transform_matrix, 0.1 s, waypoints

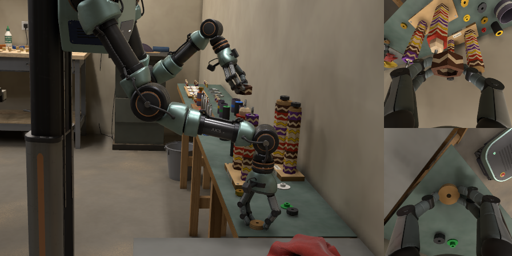R 548 -276 17, 0 0 -100, -82 57 0, 32, tips 0 -25 145, 12 25 146, -12 24 146. L 509 221 306, 52 -22 -83, 39 92 -1, 49, tips 0 33 145, 12 -34 147, -12 -34 146. Base. Camera 400 -1578 594, -3 97 -24, 100 5 5
right matrix: -0.566 -0.824 0.000 0.548 -0.824 0.566 -0.003 -0.276 0.003 -0.002 -1.000 0.017; gripper: 0.032; thumb: 0.000 -0.025 0.145; index: 0.012 0.025 0.146; middle: -0.012 0.024 0.146
left matrix: -0.764 0.387 0.516 0.509 0.316 0.922 -0.224 0.221 -0.562 -0.008 -0.827 0.306; gripper: 0.049; thumb: 0.000 0.033 0.145; index: 0.012 -0.034 0.147; middle: -0.012 -0.034 0.146
base: 0.000 0.000 0.000

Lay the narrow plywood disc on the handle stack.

right matrix: -0.570 -0.822 0.007 0.548 -0.822 0.570 0.003 -0.276 -0.007 -0.004 -1.000 0.016; gripper: 0.016; thumb: 0.000 -0.010 0.141; index: 0.012 0.014 0.143; middle: -0.012 0.014 0.143
left matrix: -0.760 0.376 0.530 0.517 0.308 0.927 -0.216 0.181 -0.572 -0.001 -0.820 0.304; gripper: 0.035; thumb: 0.000 0.009 0.138; index: 0.012 -0.015 0.142; middle: -0.012 -0.012 0.141
base: -0.001 0.000 0.000
